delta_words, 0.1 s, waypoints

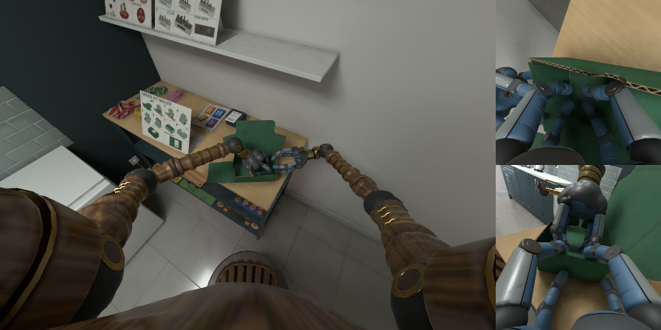R 165 792 571, -95 29 -8, 8 50 86, 113, tips 0 -48 182, 29 -2 181, 6 84 182, -43 -1 179. L 102 829 552, 60 80 4, -51 42 -75, 29, tips 0 23 178, 27 -1 180, 0 -25 179, -24 0 179. Base. Head 5 55. Camera 860, 0 82 57, 100 0 0

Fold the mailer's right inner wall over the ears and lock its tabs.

R left 2 down 20 near 3 tipaway 3 close 15t500518494i485510493m498498500r506507500 L left 2 down 7 tipleft 1 open 15t500515506i498502499m502500500r495503502 B500500500 E499500
